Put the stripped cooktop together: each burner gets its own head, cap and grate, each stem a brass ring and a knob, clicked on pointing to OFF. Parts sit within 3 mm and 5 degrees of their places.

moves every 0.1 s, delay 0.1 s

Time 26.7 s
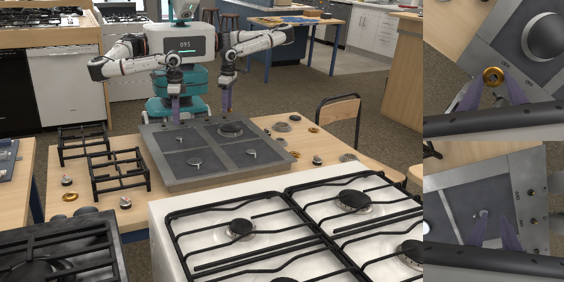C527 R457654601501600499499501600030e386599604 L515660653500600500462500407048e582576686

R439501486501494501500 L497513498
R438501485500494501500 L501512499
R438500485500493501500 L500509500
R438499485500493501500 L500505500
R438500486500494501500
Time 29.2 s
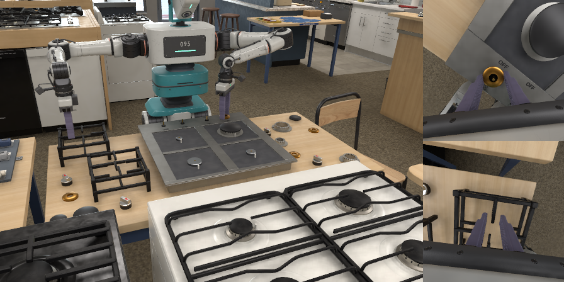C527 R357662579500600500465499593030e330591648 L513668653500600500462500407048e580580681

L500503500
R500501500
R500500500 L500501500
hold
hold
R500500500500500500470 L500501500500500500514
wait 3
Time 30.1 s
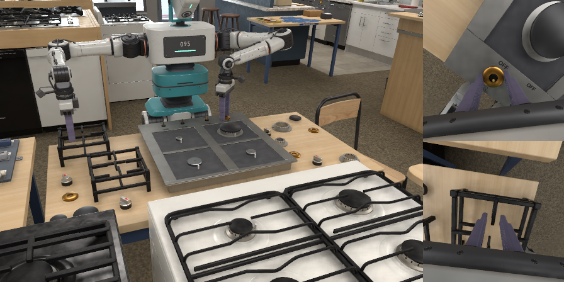C527 R357664579500600500464500593030e330591648 L513669653500600500462500407048e580581681

hold
L500501501
R500499500 L500500501
R500496500 L500496501
R501490500 L500491501
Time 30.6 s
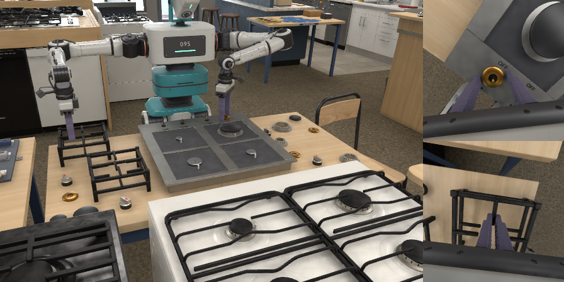C527 R357664579500600500465500594007e330591648 L513669653500600500462500407062e580581680

R508481501 L502488500
R518474503 L506488498500499501500
R530474506 L514492495500497501500
R540479509 L524498491500495500496
R547489511 L535500486500493500500e511500524
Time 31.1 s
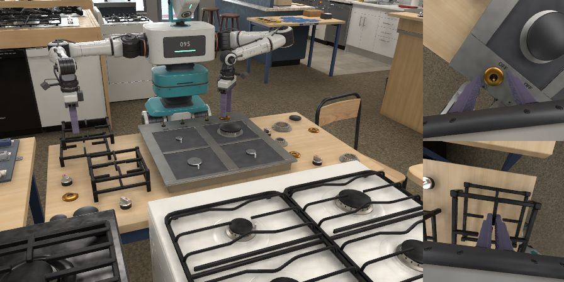C527 R364656580499600500465500594007e330591647 L516664652499600500464500407062e582579685

R550495511e509503483 L544500483500491500500e511501527
R550497511 L549500481500490499500e511503526
R551497511 L552501480500490499500e509504523
R551498512 L553501479500490499500e506505517
R550497511 L551501480500490499500e504503512
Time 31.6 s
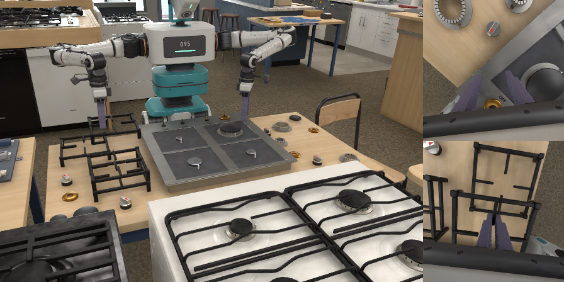C527 R390654586498600500465500594007e336594636 L540664642499600500480500402058e588580698

R550497511 L543504483499491499500
R551497512 L535507486499493499500
R551497512 L524509491500495499500
R551497511 L514508495500497500500
R550498511 L506505498
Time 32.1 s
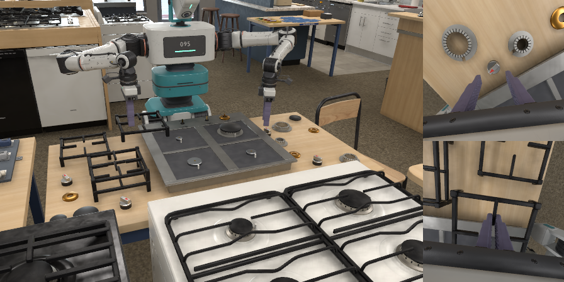C527 R415653591498600500465500594007e351598621 L561666634500600500494500400058e589583701

R550498511e536501477 L502502500
R550497512 L500500500499500499500
R550497511
R550497511
R550497511
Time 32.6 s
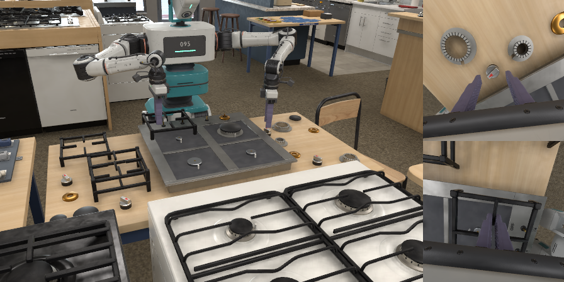C527 R445654598498600500465500594007e373600607 L563668633500600500496500400058e589583701

R550497512
R550497512
R550497511
R551497511500499498500e547497500
R551497512e546496503
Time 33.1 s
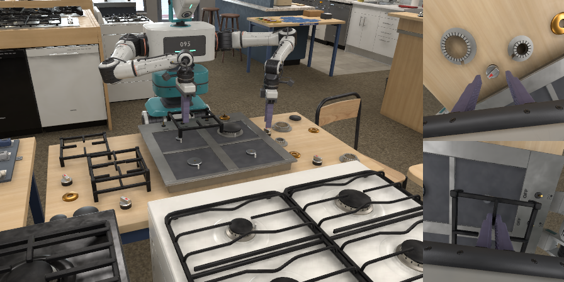C527 R473653604498600500465499594007e401600602 L563668633500600500496500400058e589583701

R550497511e545495506
R549499511e543496509
R548501510e542497512
R541507509e536502513
R531512507e525505511
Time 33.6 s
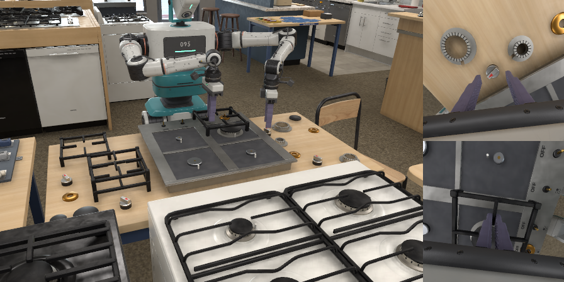C527 R500654610498600500464499593007e427598607 L563668633500600500496500400058e589583701

R518513503e512504506
R508508501
R502502500
hold
R500498500
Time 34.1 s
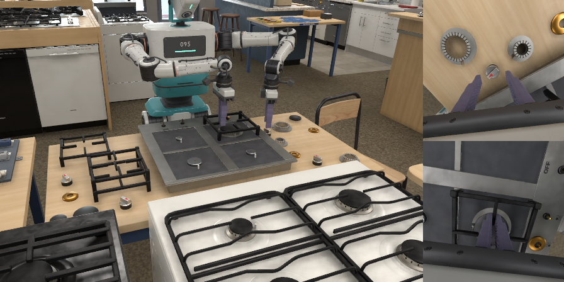C527 R509660611499600500464500593007e435600611 L563668633500600500496500400058e589583701

hold
L500501501
R500499501501500498500 L500503501
R499501501 L500507502
R499501501501500498500 L500514501
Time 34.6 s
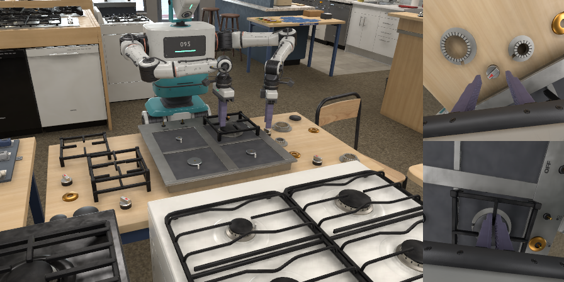C527 R509661612499600500464500593007e435600610 L563669633500600500496500400058e589583701

R500500501 L500519501
R501500501 L499522500
R501501500 L499521500
R500501500 L500516500e499501496
R500500500 L500509500e499501496
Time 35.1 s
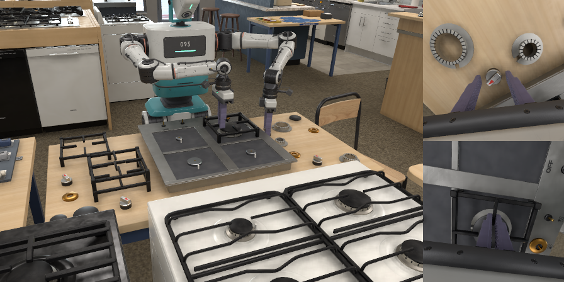C527 R509663612500600500464500593007e434602610 L563680633500600500496500400058e589587700

R500500501 L500503500e500500500
hold
R500499501
hold
hold
R500497500
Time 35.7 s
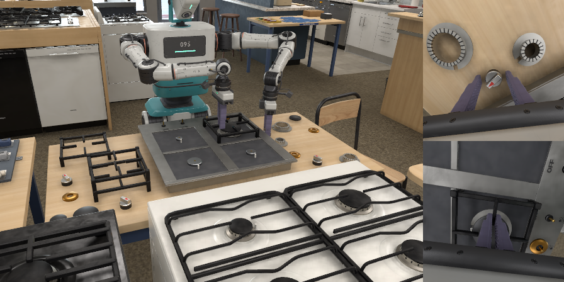C527 R509664612500600500464500593007e434602610 L563682633500600500496500400058e589587699

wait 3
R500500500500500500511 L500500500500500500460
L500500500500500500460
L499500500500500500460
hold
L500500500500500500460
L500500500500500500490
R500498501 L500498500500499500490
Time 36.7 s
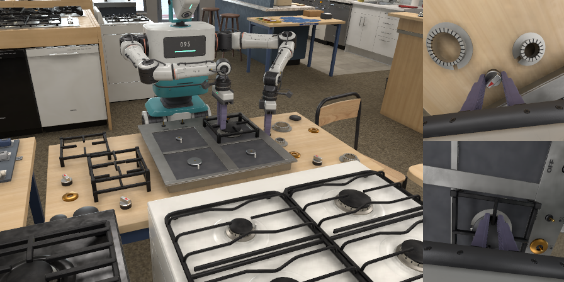C527 R509664612500600500464500593018e434602610 L563681633500600500496500400037e589587699

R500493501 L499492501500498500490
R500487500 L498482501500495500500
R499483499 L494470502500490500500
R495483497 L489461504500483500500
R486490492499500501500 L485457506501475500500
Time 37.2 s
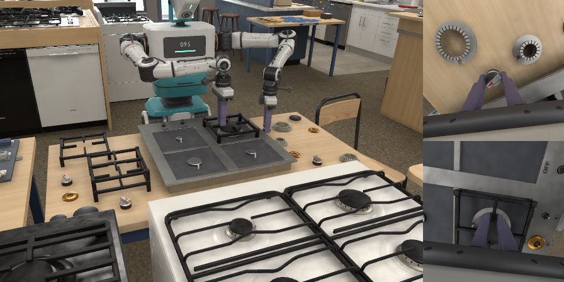C527 R509659612500600500464500593018e434600610 L562674634500600499505499400037e589585701

R475497486499500503540 L482461507501470501500e498483502
R462500478499500504540 L481472507501468500500
R453500472498501505540 L480483508500466500500
R447500469498501506540 L479492508500465500500
R445500468498501506527e459494491 L480498508500466501500
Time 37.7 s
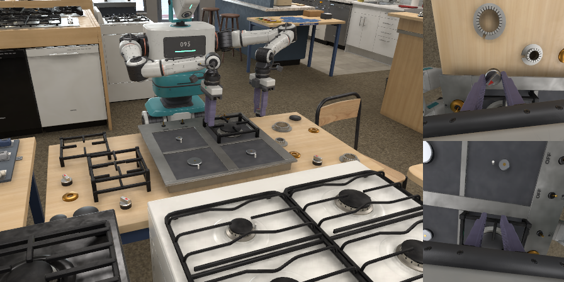C527 R493656602495600498465500594044e422599605 L552656638501600499557499418037e589578703

R444500467498500506500e458484492 L480500508501466501500
R444500467498500506500e459484495 L479501508501465500500e497495493
R444499468498501506500e461491499 L480500508500465500500e496493492
R444499468498501506500e464494501 L480499507500466500500e497493492
R443501468498501507500e466497503 L480501508500466501500e497496493
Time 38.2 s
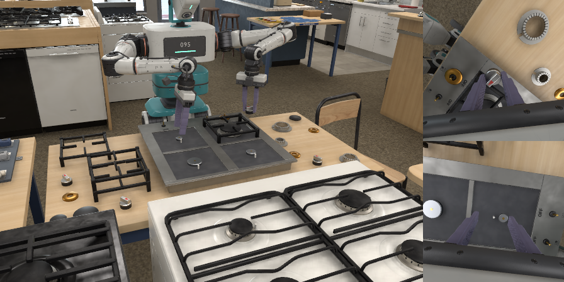C527 R462656585485599494466500594071e399593602 L541656642501600500595499470037e587575700

R444500467498501507500e468497504 L480500508500466501500e496496492
R444499467498501506500e469497505 L480500508500465500500e496495491
R444499467498501506500e471496506 L479500508500465500500e495495489
R444499467497500506500 L480500508500466501500e494494490
R445499467497500506500 L480500507500466501500
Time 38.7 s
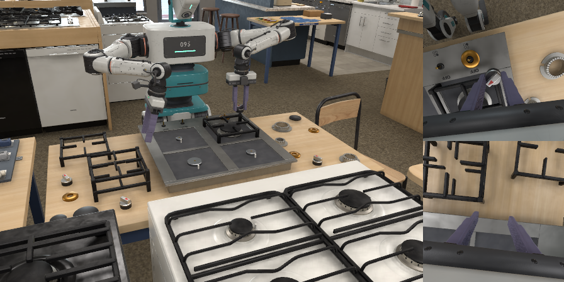C527 R434656569474596492467499594071e381592605 L531656646501600500596499527037e585573695

R444499468498501506500 L480499508501465500500
R444499468498501506500 L480499508501466500500
R444499468497501506500 L480500507500466501500
R445499468497500506500e488497505 L481503507500469501500e492493488
R445500467498500506500e493496503 L484509506500474500500
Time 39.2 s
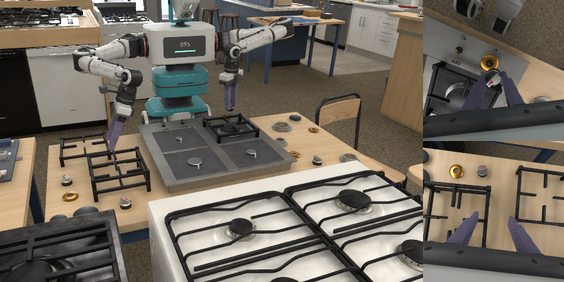C527 R400655549463592488468500595071e370591608 L519656651500600500555500584037e581570688

R446502468497501506500 L489512505500480500500
R451508471497501506500 L494512503500488501500
R460516476498500505500 L497509501500494501500
R472523482498500503500 L499505500
R483524489498500502500
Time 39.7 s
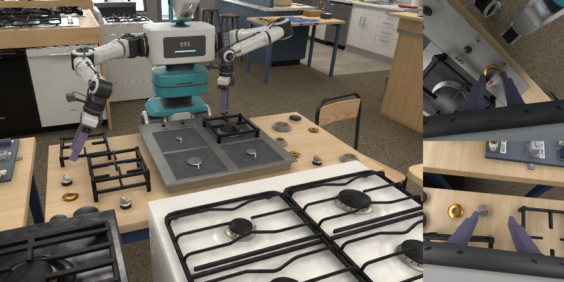C527 R372659534454588486470499595071e368592609 L513661653500600500526500597037e578570683

R493518495
R499511498
hold
hold
hold
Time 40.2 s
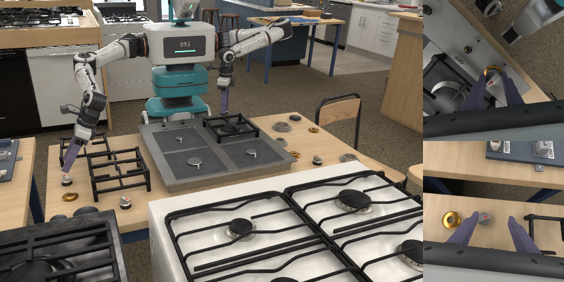C527 R367667531452586485470500595071e370596609 L513662653500600500526500597037e578570682

hold
L502500499500499499500
L504500499500498499500
L504502499
L502504499
L501505500
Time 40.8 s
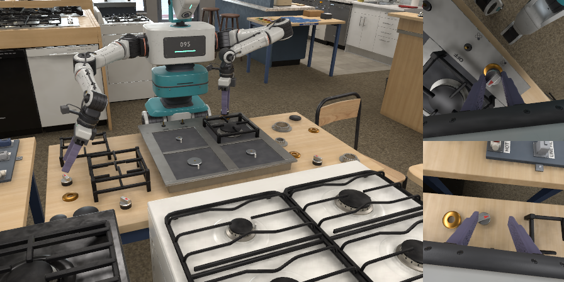C527 R367667531452587485470500595071e370596609 L514662652500600500524500597037e579570683

L502507500
L502506500
L502505500
L502505500
L502505500
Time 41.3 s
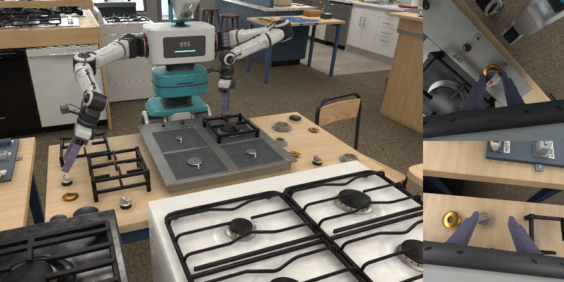C527 R367667531452587485470500595071e370596609 L514664653500600500524500597037e579572682

hold
L502503500
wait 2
R501500500 L502507500
L502512500
L502517500
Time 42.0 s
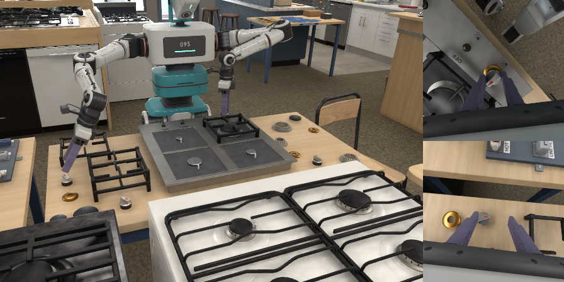C527 R367667531452587485470500595071e370596609 L514665652500600500524500597037e579572682

L502520500
L502519500
L502514500
L502508500
L502503500
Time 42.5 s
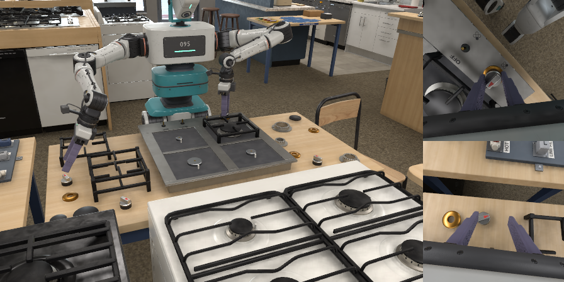C527 R367667531452587484470500595071e370596609 L514667653500600500524500597037e579573681

L502499500
L502497500
L502496500
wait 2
L500500500500500500500
hold
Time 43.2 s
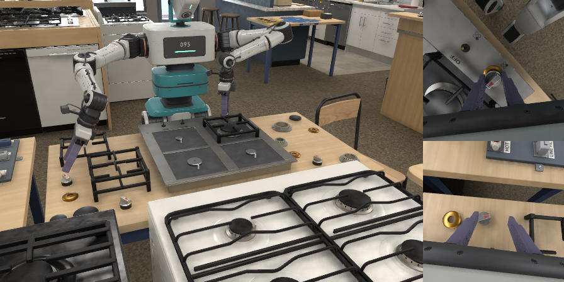C527 R367667530452587485470500595071e370596609 L514667653500600500524500597037e579573681

hold
hold
L500500501500500500512
hold
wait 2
L500500500
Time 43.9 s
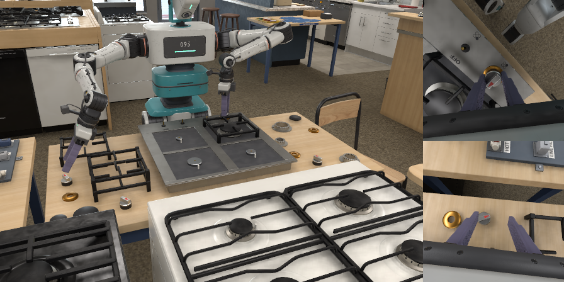C527 R367667531452587485470500595071e370596609 L514667653500600500524500597045e579574681

hold
L501497499
L501490500
L502482500500499500500
L501476499
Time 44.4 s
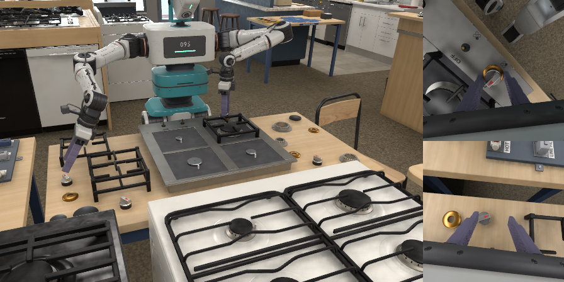C527 R367667531452587485470500595071e370596609 L515665653500600500524500597049e579573682

L502477500
L506485503
L515494508501501501500
L527499513501503502500
L538500519501503503540
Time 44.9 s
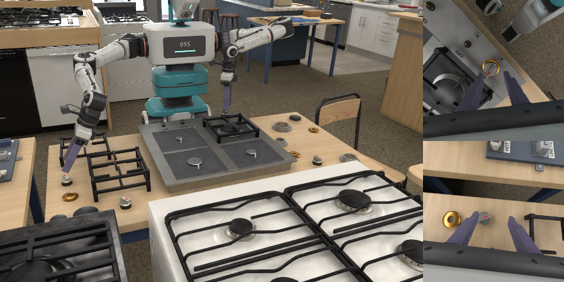C527 R367667531452587485470500595071e370596609 L518656654499600500524500597049e582570689

L548501524501503504540
L553505527501504504540
L555510528502504504540
L556515527502504504500
L556520528502504503500
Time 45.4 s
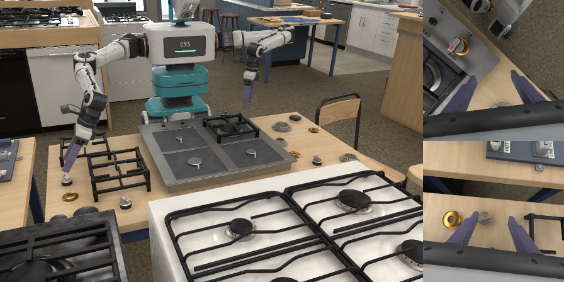C527 R367667531452587485470500595071e370596609 L541657665492600502530501595082e591584727

L554523527502504503500
L547522524502503503500e488517532
L538518518502502501500e491514520
L526512512502502500500e496507510
L515507506
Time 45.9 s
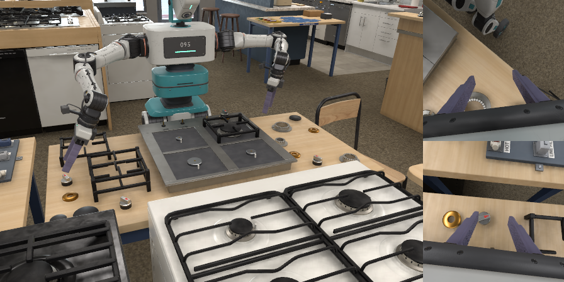C527 R367667531452587485470500595071e370596609 L570669680484599506536501593090e586597751

L507503503
hold
L500500500500500500500
hold
hold
B503500500
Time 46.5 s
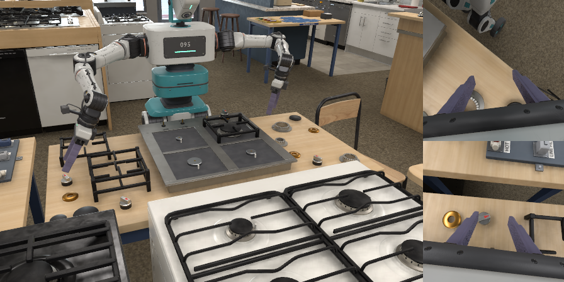C527 R367667531452587485470500595071e370596609 L574671682484598507538500593090e585597752

B513500500
B528500500
B542500500
B550500500
B550500500
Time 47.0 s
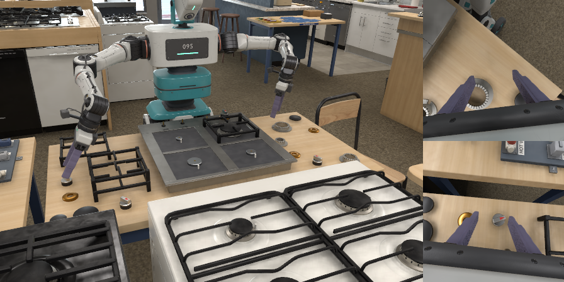C527 R372667518452587484470500595071e373596599 L579671669484599506538500593090e589597742

B543500500
B529500500
B513500500
hold
hold
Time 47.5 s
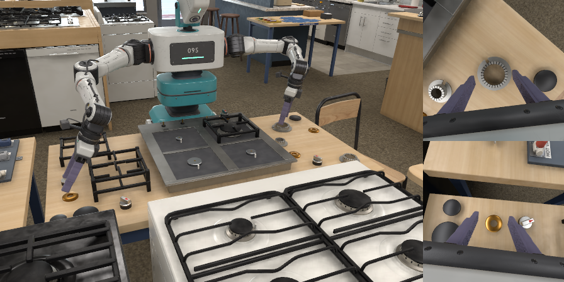C527 R378667502452587485470500595071e380596580 L584671653484598507538500593090e596597723

hold
hold
hold
hold
L501504499
L501509498
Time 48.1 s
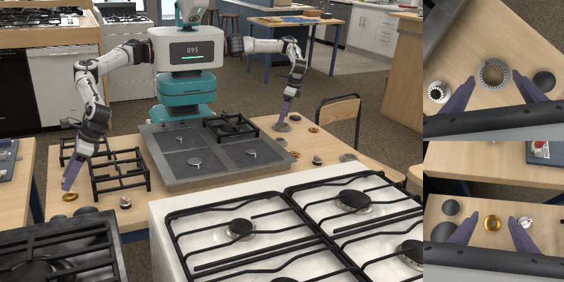C527 R377667502452587485470500595071e380596581 L584671654484598507538500593090e595597724

L500515499
L500519500
L501517500
L501511500
L500505500
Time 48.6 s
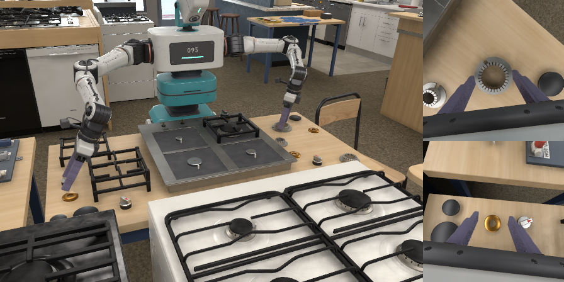C527 R378667502452587485470500595071e380596580 L584678653484598507538500593090e596596722

hold
hold
L500500500500500500460
L500500500500500500460
L500500500500500500460
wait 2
L500500500500500500460
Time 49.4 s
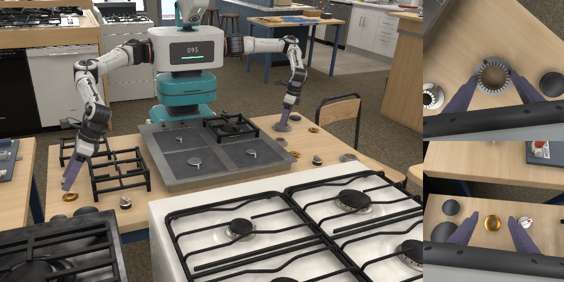C527 R378667502452587485470500595071e380596580 L584680653484598507538500593071e596596722

L500499500500500500490
L500495500500500500490
L499489499500501500490
L496478496500505500500
L492468492500510500500
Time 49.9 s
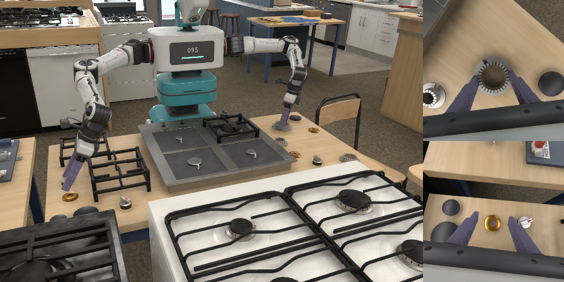C527 R378667502452587485470500595071e380596580 L584678653484598507538500592071e596596722

L486463486500517500500
L481462480500523500500
L477466476500529500500
L474472473501533501500
L473482472500534501500
